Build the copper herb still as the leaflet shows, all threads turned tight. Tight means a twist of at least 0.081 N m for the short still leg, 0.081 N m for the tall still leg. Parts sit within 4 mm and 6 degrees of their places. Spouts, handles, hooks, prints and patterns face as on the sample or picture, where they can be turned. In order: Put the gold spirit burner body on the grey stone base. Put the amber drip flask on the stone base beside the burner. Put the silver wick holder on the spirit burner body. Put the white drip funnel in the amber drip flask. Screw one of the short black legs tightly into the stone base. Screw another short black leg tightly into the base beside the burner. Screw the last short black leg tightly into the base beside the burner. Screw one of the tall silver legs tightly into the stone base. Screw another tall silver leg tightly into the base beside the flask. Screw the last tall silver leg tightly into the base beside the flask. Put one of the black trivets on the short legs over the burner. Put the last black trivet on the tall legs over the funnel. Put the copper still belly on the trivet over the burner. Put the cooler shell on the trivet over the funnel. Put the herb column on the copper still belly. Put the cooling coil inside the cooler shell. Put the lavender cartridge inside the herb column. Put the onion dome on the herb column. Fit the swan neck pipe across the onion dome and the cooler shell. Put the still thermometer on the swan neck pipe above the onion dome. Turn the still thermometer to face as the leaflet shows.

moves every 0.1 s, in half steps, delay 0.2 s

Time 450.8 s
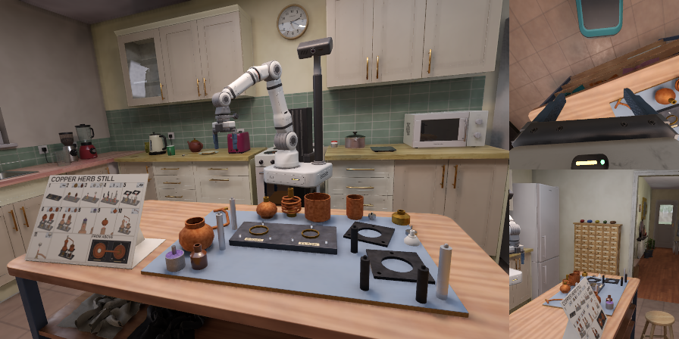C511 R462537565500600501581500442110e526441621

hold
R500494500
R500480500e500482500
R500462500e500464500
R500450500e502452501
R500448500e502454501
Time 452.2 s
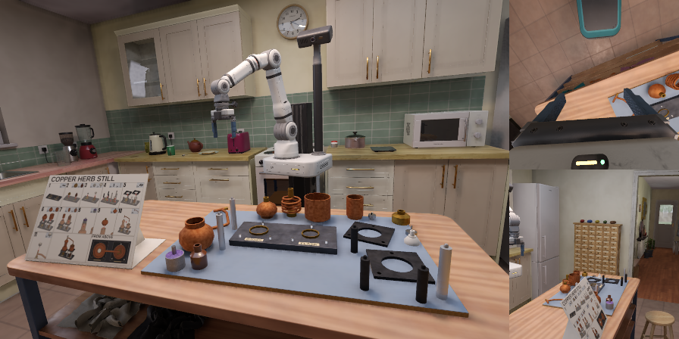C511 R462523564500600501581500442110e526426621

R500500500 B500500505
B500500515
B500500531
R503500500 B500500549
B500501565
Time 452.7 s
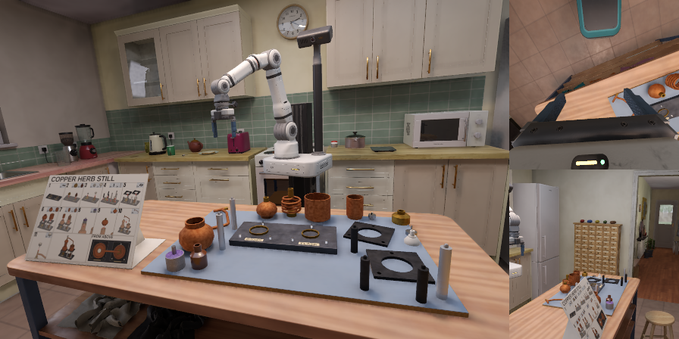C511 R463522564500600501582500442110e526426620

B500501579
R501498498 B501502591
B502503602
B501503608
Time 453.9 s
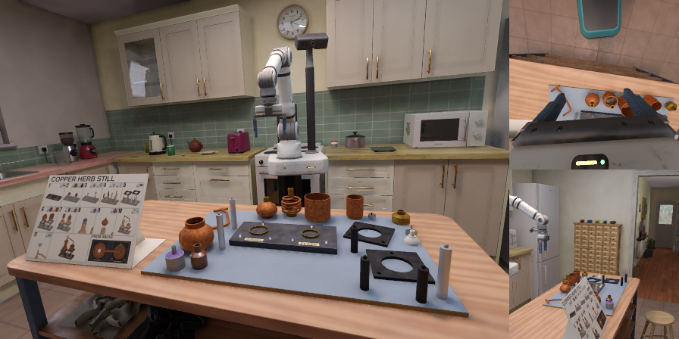C511 R517522530500600500600500494110e542426611

B501512524
B508513514
R501502496 B519513508
B531512501
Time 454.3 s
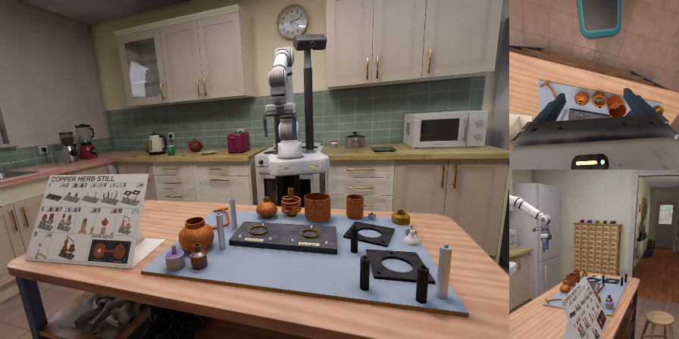C511 R527522528500600500600500502110e545426610

B540511488
B545509483
B547508482
B544508482
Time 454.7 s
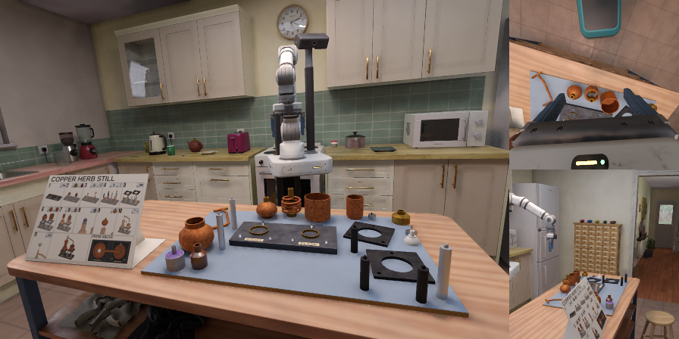C511 R534522517499600500600501506110e548426600

B539507482
B531507481
B521507481
B512507478
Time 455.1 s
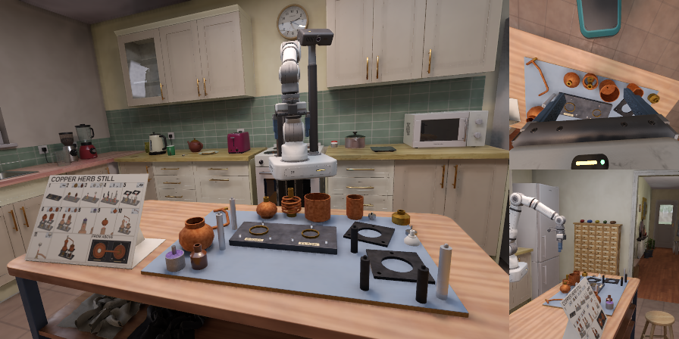C511 R535523500500600500600500507110e549426584

B513506469
B521505456
B531504436
R497504490 B539503413
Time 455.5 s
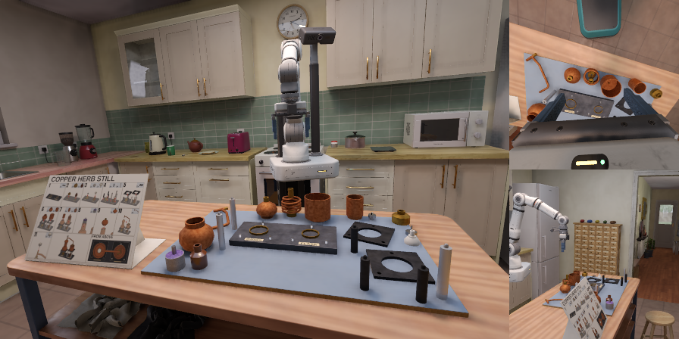C511 R533522495500600500600500505110e548426578

R497500500 B544501395
R496500502 B544499387
B541497390
B533497401
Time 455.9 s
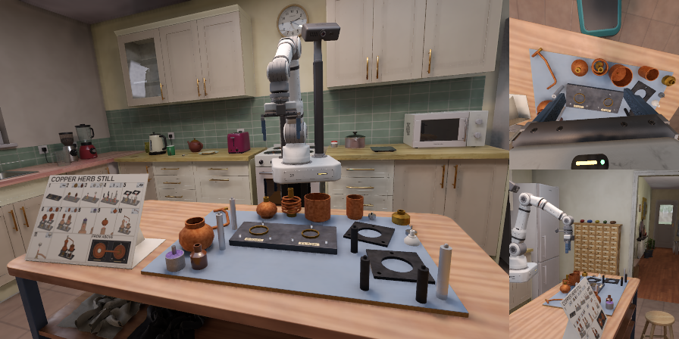C511 R520522483499600500600501494110e544426564

R504496505 B524494426
B512491461
R502500501
R507496505
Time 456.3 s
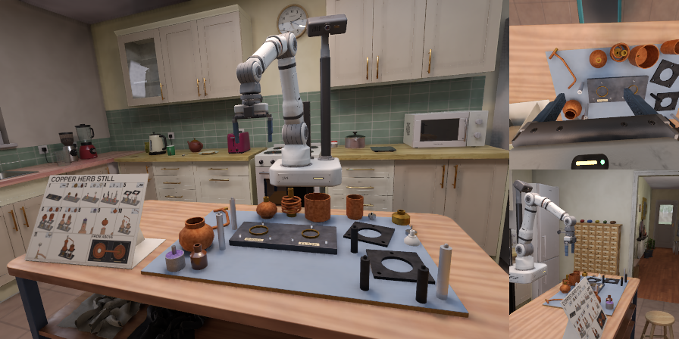C511 R496522478500600500596500473110e537426553

R504498501
hold
hold
hold
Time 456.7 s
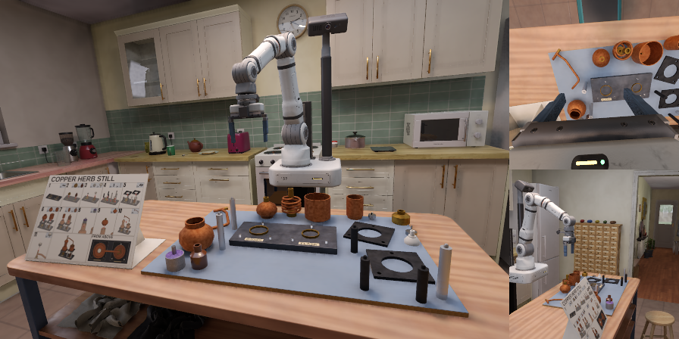C511 R494522479500600500596500471110e536426552

hold
hold
hold
hold
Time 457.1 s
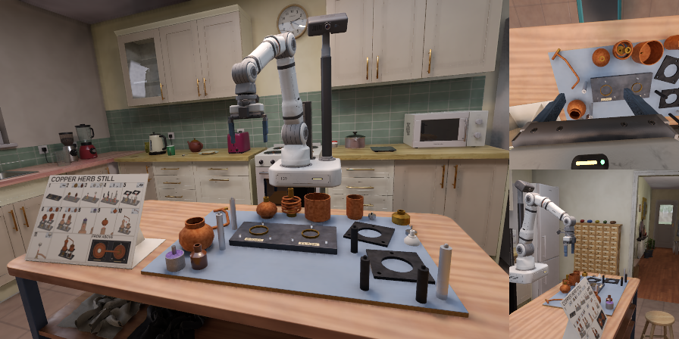C511 R494522479500600500596500471110e536426552

R489500485501484506500 B500500500
R475502463502466511500
R456504434503442520500
R441506414505424523500
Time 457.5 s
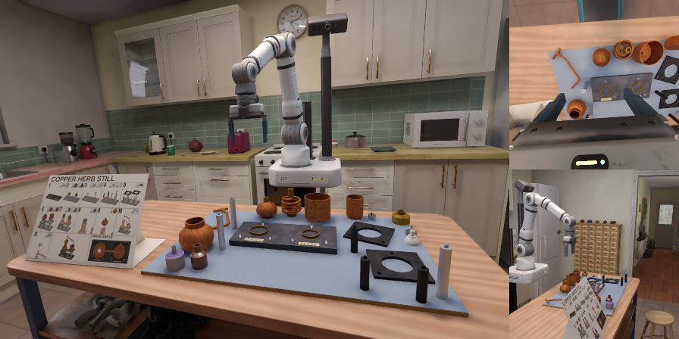C511 R493522478498600500597502474110e536427551

R431506400512410528500
R427506395517404532500
R425504391523404533500
R425502391526404533500
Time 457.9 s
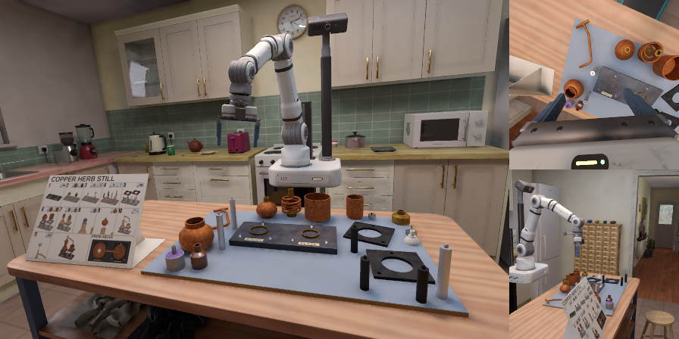C511 R482523462483599501596516524110e530431538

R424504390533406533500
R425504391537408534500
R425502391545410534500
R425502391549412535500
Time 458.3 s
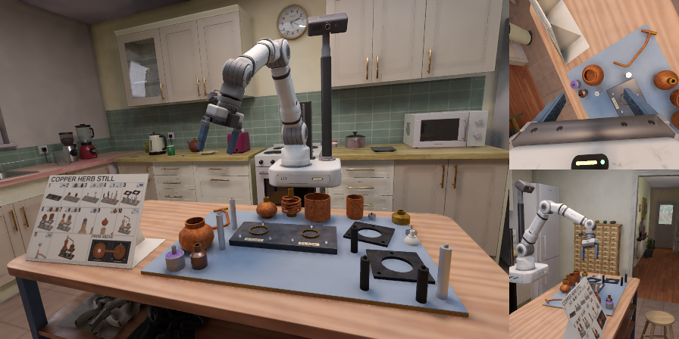C511 R467524439461592500553523582110e525442520

R425502391553416535500
R428504393555422534500
R439514413548436529500
R453528435538454522500
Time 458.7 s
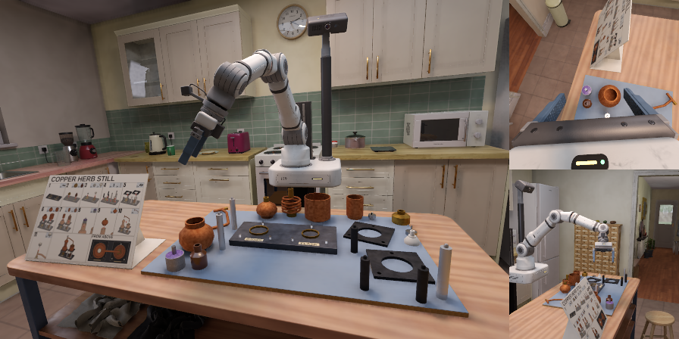C511 R452525417441581499492495600110e519459502

R472534463522474513500
R490534483510488507500
R498520496
hold
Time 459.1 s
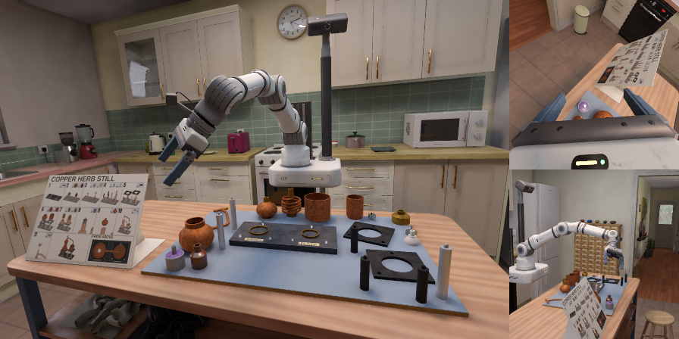C511 R442530402430571499462465586110e516478490

hold
hold
hold
hold
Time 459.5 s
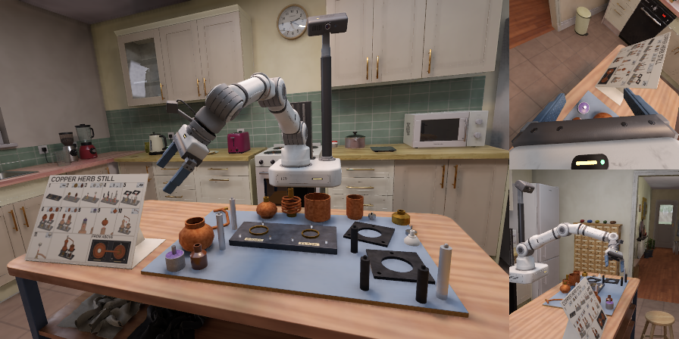C511 R442532402429571498461464585110e516480489

hold
R521504508501498498461
R548510515502498494500
R585518526502496490500
R607526532505496486500
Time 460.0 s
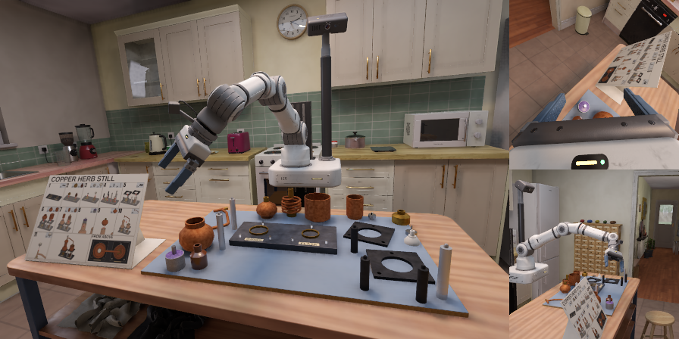C511 R444533402430571498460463584108e516478490

R624530539506496485500
R632532539507494483500
R633532540505494482500
R633532540505494482500
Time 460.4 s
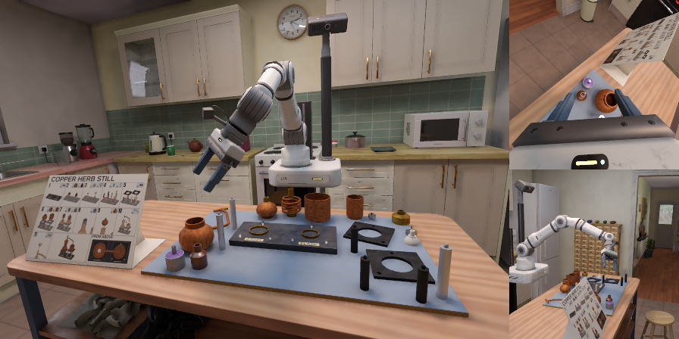C511 R467538409437577498454465582072e525465495

R634532539505494482500
R634534539505494482500
R634534539505494482500
R634532539505494482500
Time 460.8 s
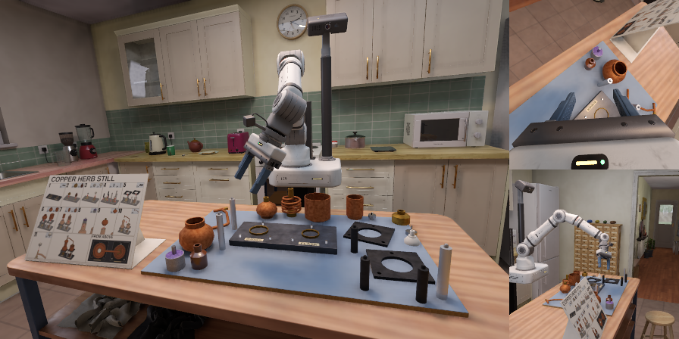C511 R494545417446584498446468578071e536456500

R634532539505492482500
R634532539505492482500
R634532539504494481500
R634532539504494481500
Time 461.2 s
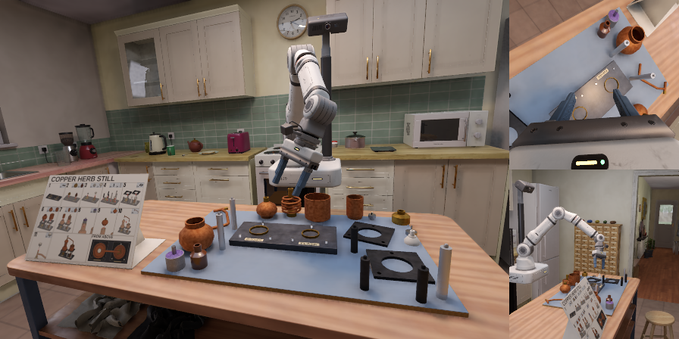C511 R521552426457590498439472574071e546450505

R634534539504492481500
R634532539504492481500
R636532537503492482500
R636532537503492482500
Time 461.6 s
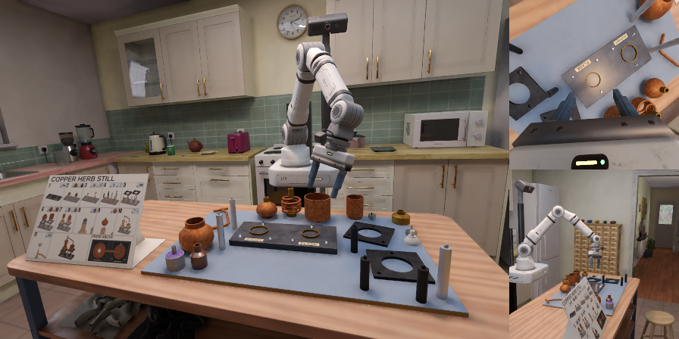C511 R549559434468595499432478570071e555448508

R636532540503492482500
R634532539503492482500
R634532539503492482500
R636532537504492481500
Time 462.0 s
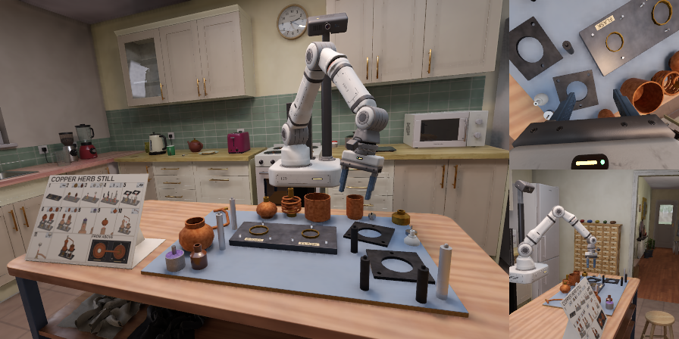C511 R576565442480598499426485566071e566448510

R636532537501492481500
R633532537501492481500
R616540533502494484500
R593546524502496487500
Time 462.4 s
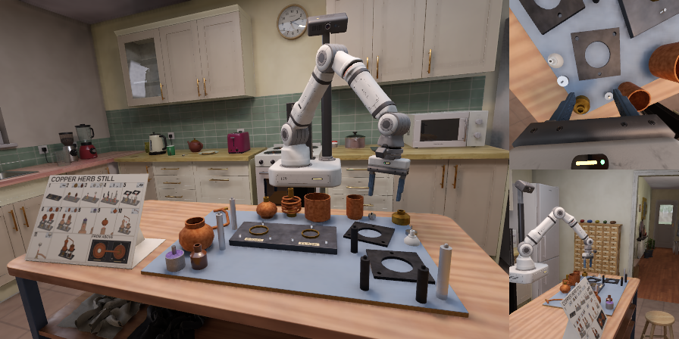C511 R600571449490600500422492562071e577450511

R557548513501496491500
R525542506499498494500
R506524502
R500510500
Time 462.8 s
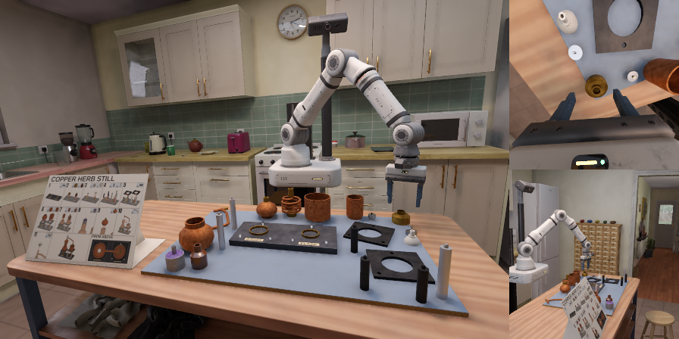C511 R619580455499600501419498559071e586455510

hold
hold
hold
R495514504
R491532509
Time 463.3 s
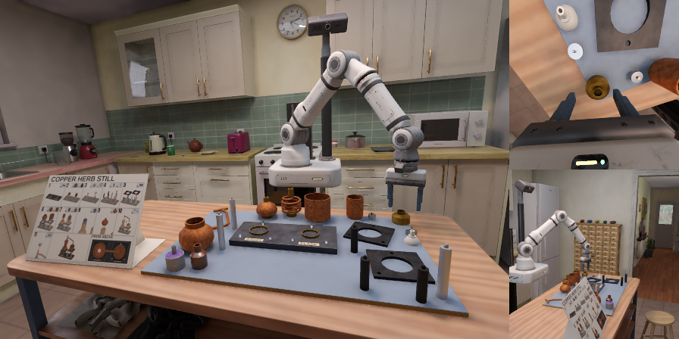C511 R620583455500600500419500559071e587457509

R493546507502500501500
R496546502
R500534500
R500520500
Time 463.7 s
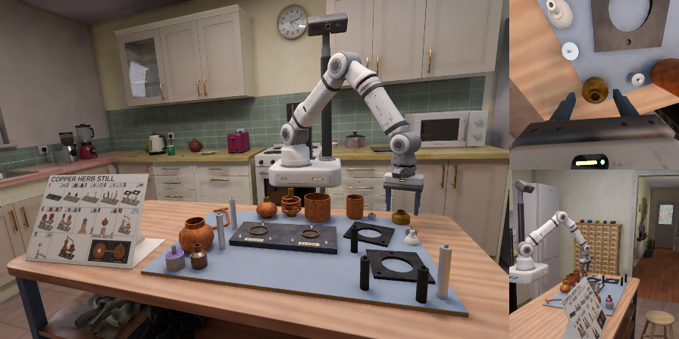C511 R619589456500600501419499559071e588459507

hold
R500502500
hold
hold
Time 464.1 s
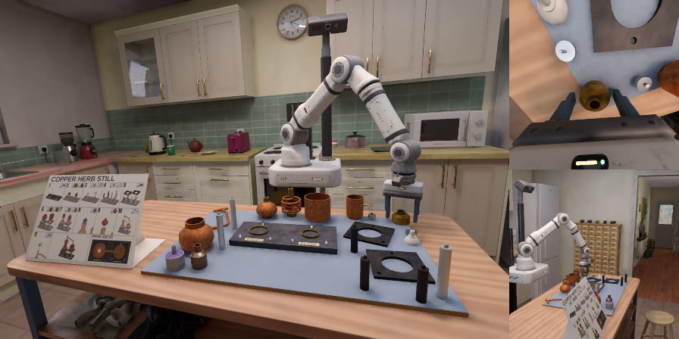C511 R619594456499600501419499559071e589463505

R500500500500500500479
hold
hold
hold
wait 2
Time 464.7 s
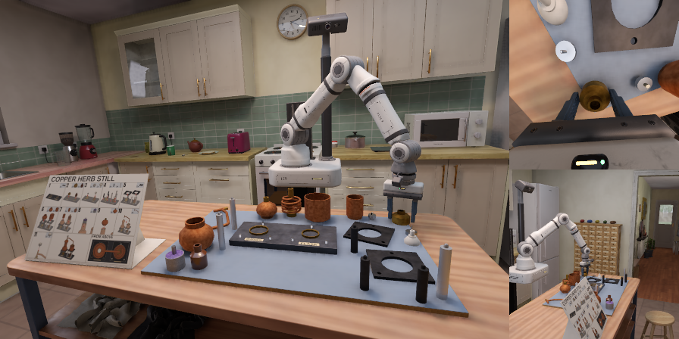C511 R619594456499600501419499559053e589463505

R500498500500500500495
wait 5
R497480500
R493460500
R470446498
R442448496
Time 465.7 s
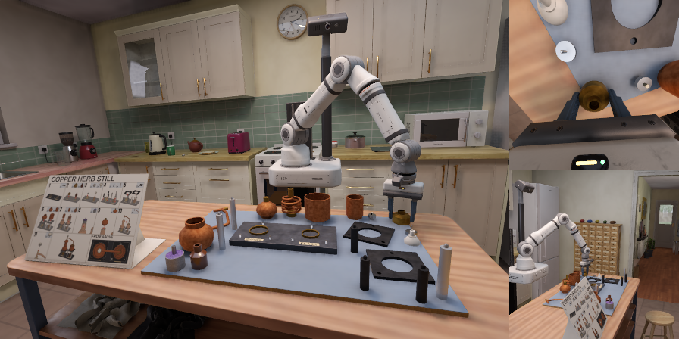C511 R619593456499600501419499559053e589462505

R408462491
R384478491
R370490489
R369490488
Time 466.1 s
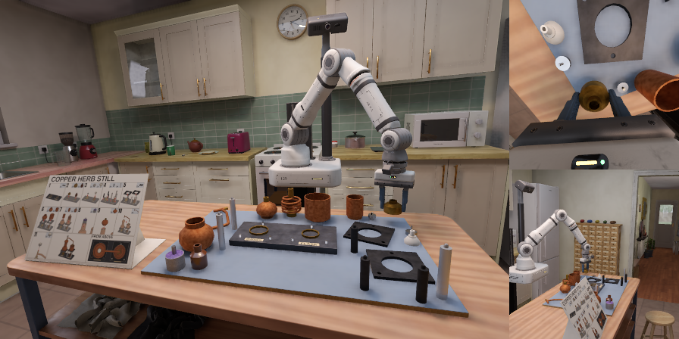C511 R608583455500600501419499559053e580454508

R369490488
R369490491
R370490489
R370490489500500500500
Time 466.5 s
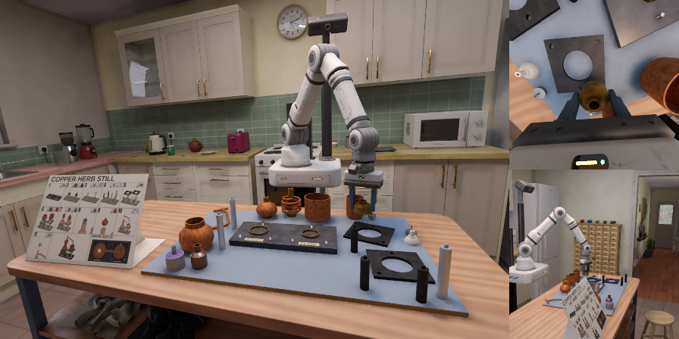C511 R581581452500600501419499559053e566450507

R369490488
R369490488
R370488489
R370488489
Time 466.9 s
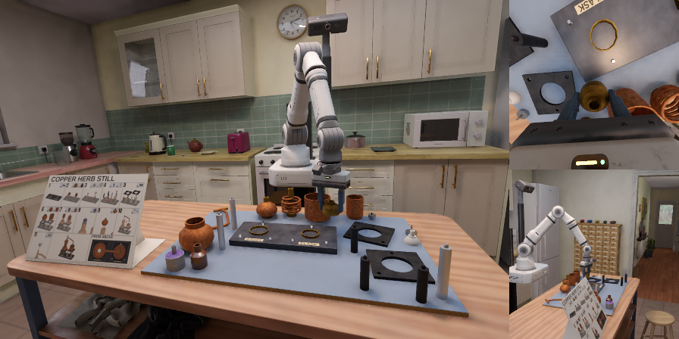C511 R554579450501600501419500559053e551448507

R369490488
R369492488
R370490489
R376494488
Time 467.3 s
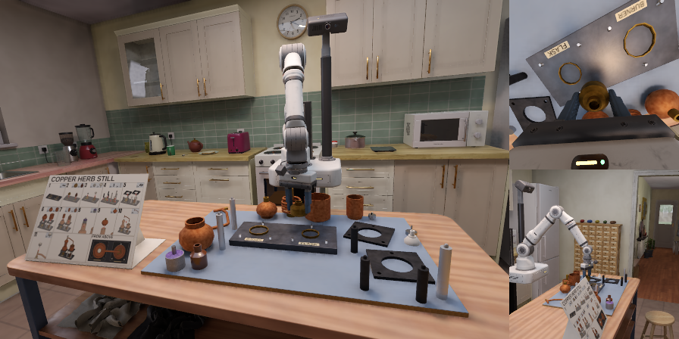C511 R528577448501600501419500559053e537449507

R398510492
R427530493
R461540497
R484538498
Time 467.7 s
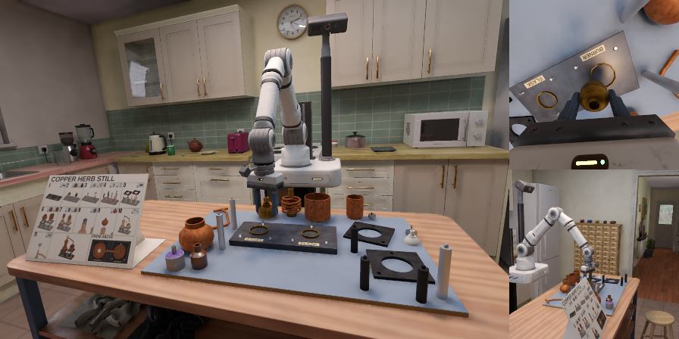C511 R503577446501600501419500559053e524452507

R497524500
R502514501
hold
hold
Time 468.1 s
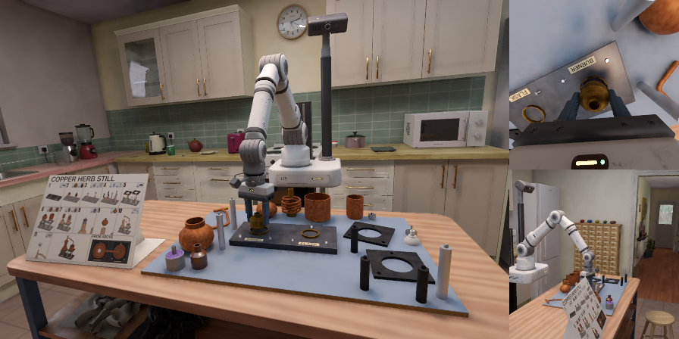C511 R498584445500600501419499559053e520458503

hold
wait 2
R498504499
R500508497
R498512499
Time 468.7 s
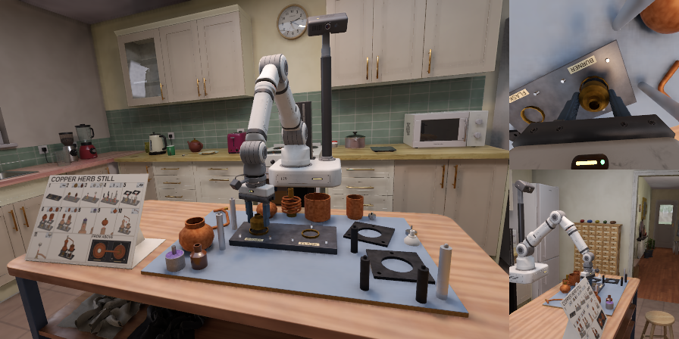C511 R498585445500600501419499559053e520458503

R500512500
R502512501
R502510501
R500506500
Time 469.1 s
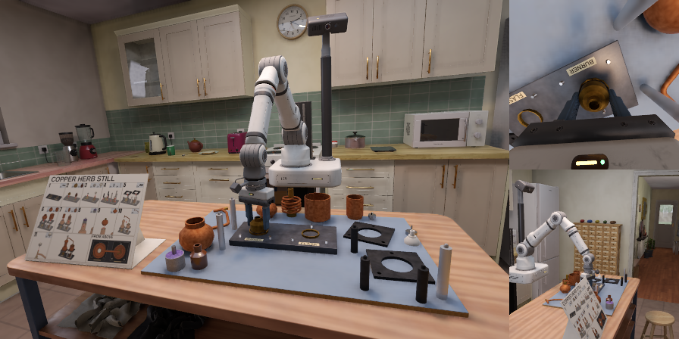C511 R498588445500600501419499559053e519459502

hold
R500500500
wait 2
R500500500498500499513
hold
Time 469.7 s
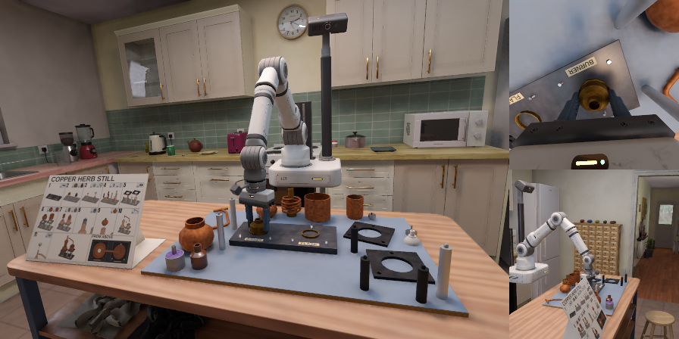C511 R498589445500600501419499559053e519460501

hold
hold
hold
hold
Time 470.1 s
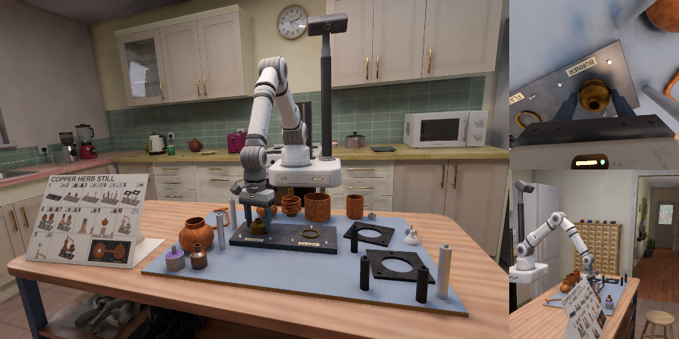C511 R498589445500600501419500559066e519460501

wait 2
R500488500
R500470500
R500444500
R498424499
R483418486500506503500
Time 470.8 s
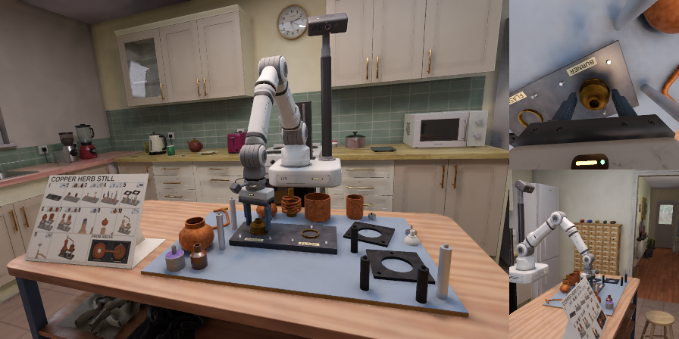C511 R498587445500600501419500559066e520459502

R461424465498514506500
R437440443495524511500
R418454425492530514500
R410464417490534515500
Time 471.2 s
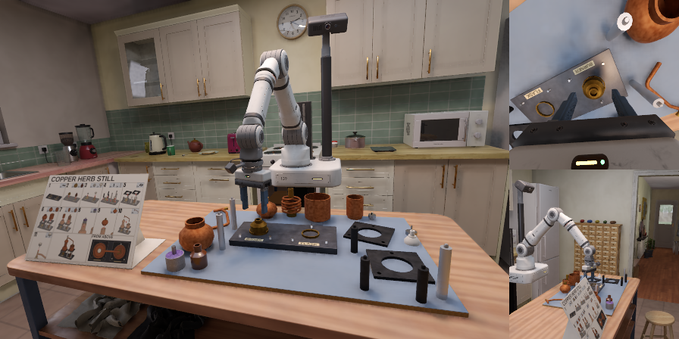C511 R494571442498600500422499562066e521453508

R406468414490534515500
R408474418490532515500
R417484424489530512500
R428504435489526512500
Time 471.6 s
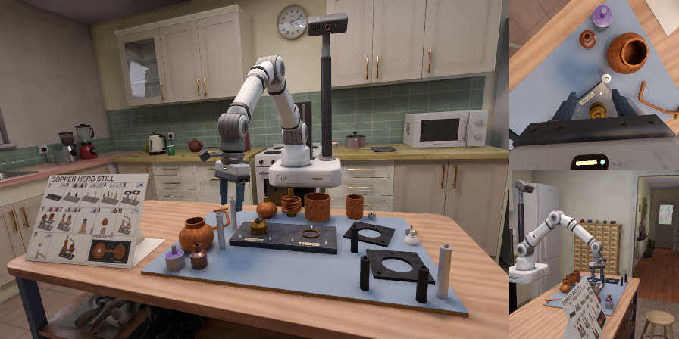C511 R476563425488599495438496579066e516460503

R442526447490522510500
R457548460493516507500
R472564473495510504500
R483566486496504502500
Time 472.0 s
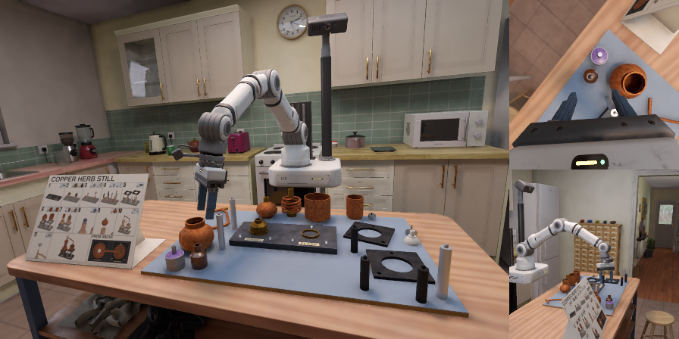C511 R461563412479597492455498589066e510473495

R492554494496502502500
R497532498
R502514501
hold
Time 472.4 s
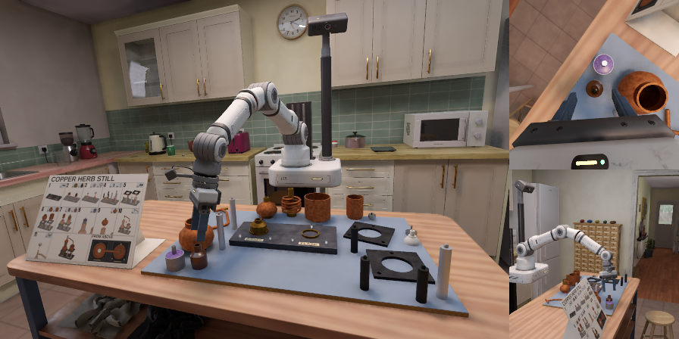C511 R457574408477597491459499591066e507483491

hold
hold
hold
R498516499500500500495
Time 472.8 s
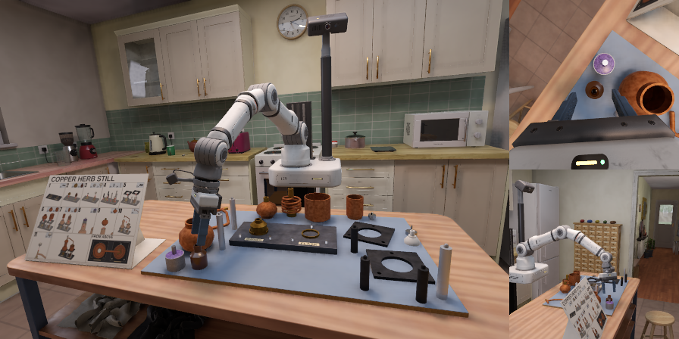C511 R457577408476597490459500591066e507484491

R497532498
R496548499
R494550498
R497546498
R497538498
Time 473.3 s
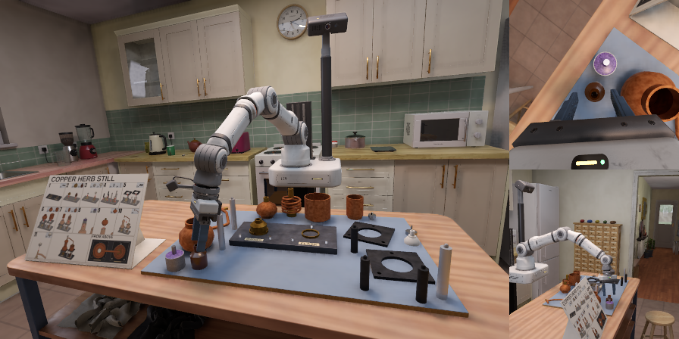C511 R456583407476597490459500591061e507487489

R498526499
R497516500
R500506500
hold
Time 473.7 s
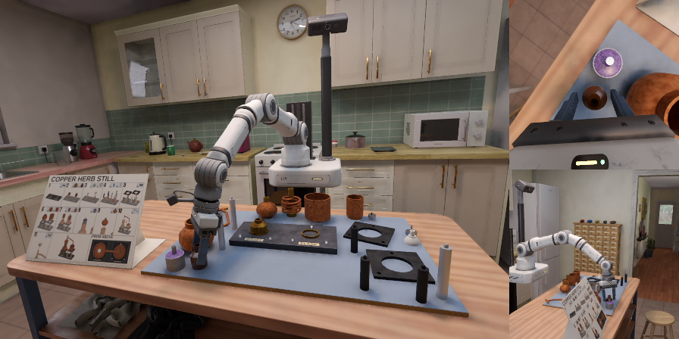C511 R456591407476597490459500591061e506493488

hold
hold
R499500502500500500480
hold
hold
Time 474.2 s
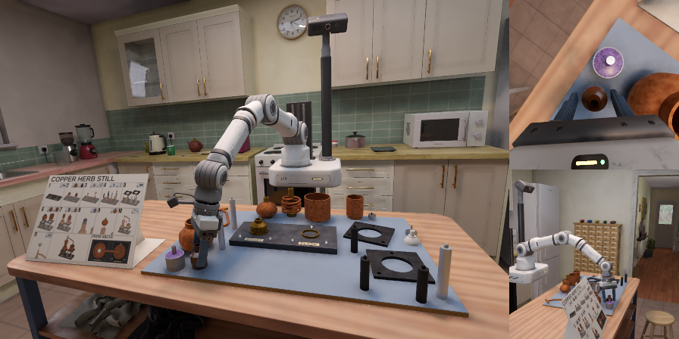C511 R456592407476597490459500591061e505493488

R500498500
hold
hold
R500500500500500500495
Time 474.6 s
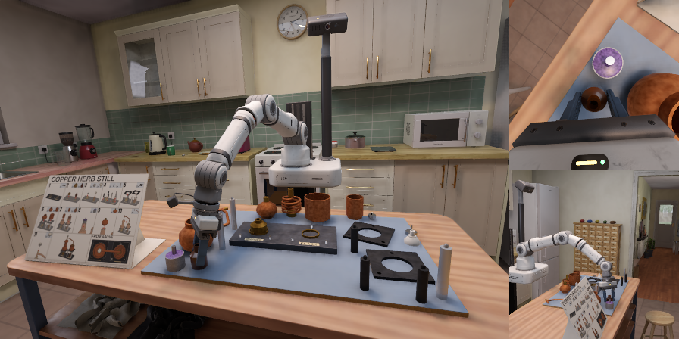C511 R456592407476597490459500591044e505493488

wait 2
R502478501
R508458503
R532444510500502500500
R562448519
